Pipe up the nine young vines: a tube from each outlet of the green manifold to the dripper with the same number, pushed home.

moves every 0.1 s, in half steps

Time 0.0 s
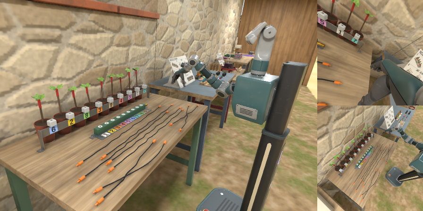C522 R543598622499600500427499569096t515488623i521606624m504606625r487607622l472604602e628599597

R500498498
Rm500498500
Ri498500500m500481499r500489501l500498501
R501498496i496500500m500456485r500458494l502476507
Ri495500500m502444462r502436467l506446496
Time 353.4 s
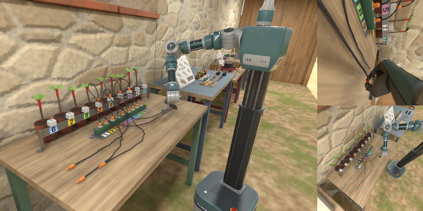C522 R532624564555569547437497578001t515535623i516560625m507544564r490541557l478541552e526529576

R447414552470518541500t500504499i500496499r499501499
R441412559467520546500t500506498i500494498r499501499
R437414560467520550500t500506499i500495499r499501499
R437416560468520552500t501507498i501494498
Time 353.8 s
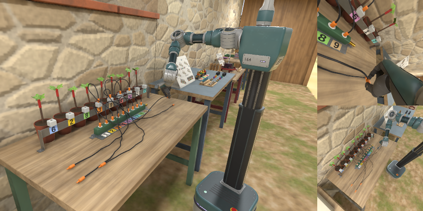C522 R519607574533592522449498586001t515536623i516559625m507545563r490542556l478541551e538512603

R437420560470522553500
R435432563472524553500t501505498i501495498r500501500e594468580
R430446566477524554500t501507498i501494498e584482562
R424468569481526555500e562492540
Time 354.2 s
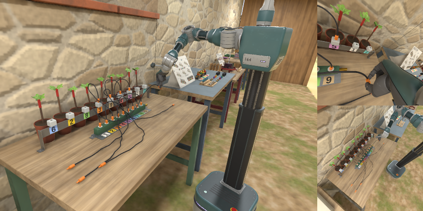C522 R503593587498600499465500594001t515536623i516559624m507545563r490543556l478541551e558505621

R419488572483528557500t501509498i501492498e540496524
R413506573487530556500t501510497i502490497e512502508
R413514573489530555500t501512496i502488496r500500499e493510497
R421516563494526550500t501514495i502487495e480514490
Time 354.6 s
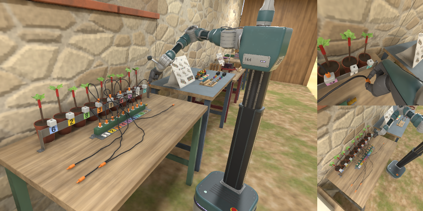C522 R484593602459591493485500599001t514536624i516559625m507545563r490543556l478541551e562505624

R433514553497522544500t502515495i502485495m500500499
R453510538498518531500t503515494
R468506525500512520500
R486502511500506510500t504513495i502489496
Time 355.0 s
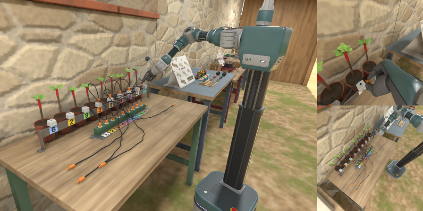C522 R472595611438578498498500600000t513536623i516558625m507545562r490543556l478541551e557507621

Rt503508498i501494498
Rt503506499i500496499
Rm500500501
Rt503507498
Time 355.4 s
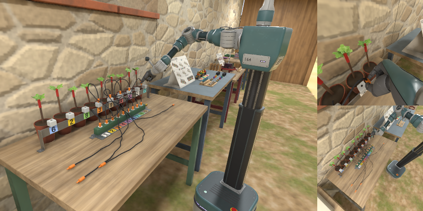C522 R471595611437577499498500600001t514536624i516559625m507545562r490543556l478541551e557507620

Rt503508498i501493498
hold
R502500498
hold
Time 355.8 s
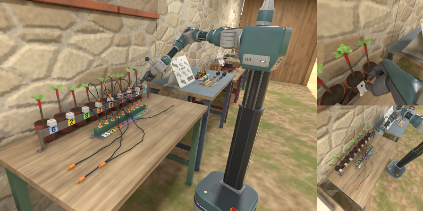C522 R471595611437578499498500600001t514536624i516559625m507545563r490543556l478541551e557507620

hold
hold
R502498500
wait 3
R502496500
hold
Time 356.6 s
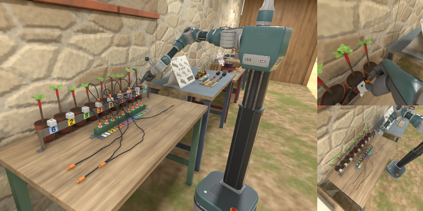C522 R471595611437578499498500600001t514536624i516559625m507545563r490543556l478541551e557507620

Re471472479
Re471472479
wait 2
R502498498
R500498498501500504500
R491504494501500514500
R482512492501500526500
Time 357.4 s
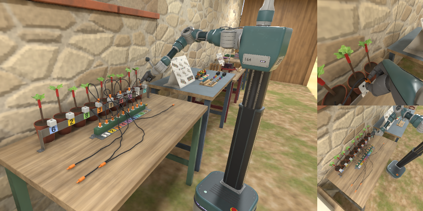C522 R469595611432573499498500600001t514536624i516559625m507545563r490543556l478541551e556507620

R479514488500500529500
R481510490499500527500
R486504493500500520500
R491504496500500512500
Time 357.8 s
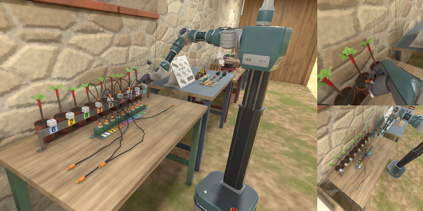C522 R465597609421561499498499600001t514536624i516559625m507545563r490543556l478541551e549509615

R497506496499500506500
R502506498
R504506501
R504506499
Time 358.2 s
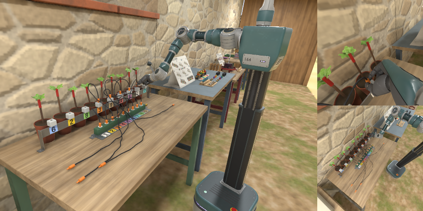C522 R464599609420560499499500600001t514536624i516559625m507545563r490543556l478541551e546508612

R502506500
R502504500
Re490498490
R504500499
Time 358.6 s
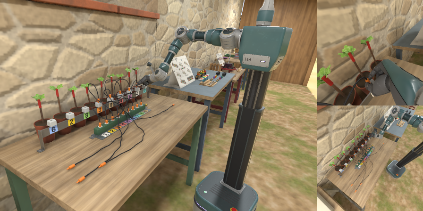C522 R464600609420559499499500600001t515536624i516559625m507545563r490543556l478541551e544508610

hold
Rt502509497
Ri501494498
hold
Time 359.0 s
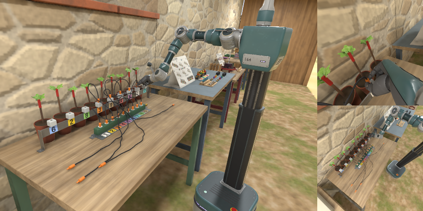C522 R464600609420559499499500600001t515537624i516559625m507545563r490543556l478541551e544507610

R504498499
R504496499
R504492499
R502488500500500498500
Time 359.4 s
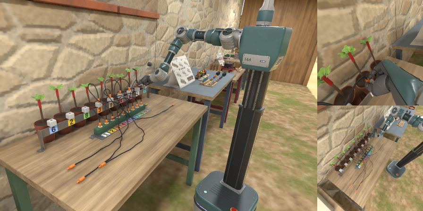C522 R465599609420560499498500600001t515537624i516560625m507545563r490543556l478541551e544507610

R502490502499500494500
R502494502500500492500
R502500500500500492500
R502502500t501507498
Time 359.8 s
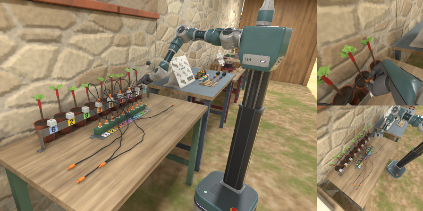C522 R465599609423564499498500600001t515537624i516560625m507545563r490543556l478541551e545506611

R502504500
R502506500
R502506500
R502504502
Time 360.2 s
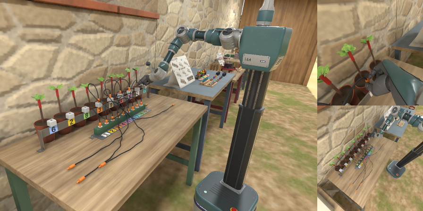C522 R465600609423564499499500600001t514536624i516560625m507545563r490543556l478541551e545506610

R504502499
hold
hold
Rt502510497i501492498
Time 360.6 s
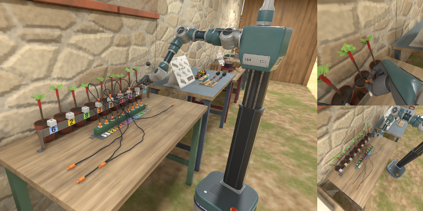C522 R465600609423564499499500600001t515536624i516559625m507545563r490543556l478541551e545506610

Rt502513495i501488496
R502502500t503521492i503481493r500500501
R502502502t504525489i505476490
R504506501t504527487i505473488r500501500
